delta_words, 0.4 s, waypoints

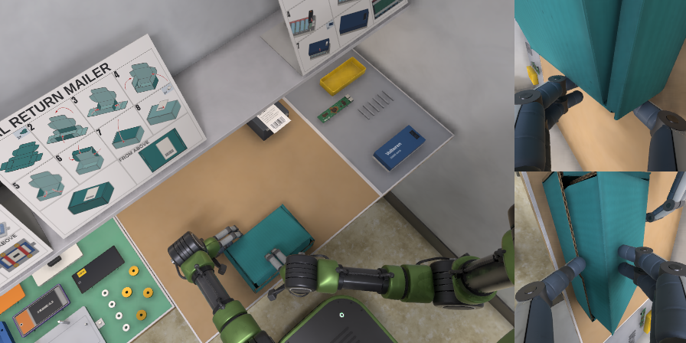R 14 1147 218, -38 79 48, -49 -61 62, 38, tips 0 -26 146, 12 29 147, -12 28 146. L -123 1210 311, 60 64 48, -50 77 -40, 39, tips 0 29 146, 12 -28 147, -12 -28 147. Base. Camera 2052, -4 91 41, 100 4 0

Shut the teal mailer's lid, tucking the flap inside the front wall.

R right 8 down 30 near 9 tipnear 3 tipright 3 close 2t500499499i500497500m500497500 L right 0 tipaway 0 open 1t500501500i500500500m500500500 B500500500
